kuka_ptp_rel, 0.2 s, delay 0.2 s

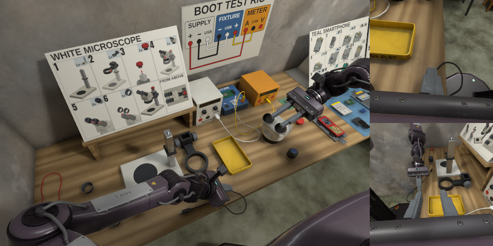R joints 84 86 -87 104 -57 60 -146, 424 -252 238, -3 91 -41, 100 3 0, 34. L joints 80 42 -116 119 -20 -3 -117, 344 -46 36, -1 -72 -69, -100 1 0, 0. Torso joints 704. Base. Camera 129 204 762, 60 -24 -77, -38 -92 -1

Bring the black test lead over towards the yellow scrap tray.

L: PTP_REL {A1 0.01, A2 -0.22, A3 0.01, A4 -0.11, A5 -0.13, A6 -0.09, A7 0.06}
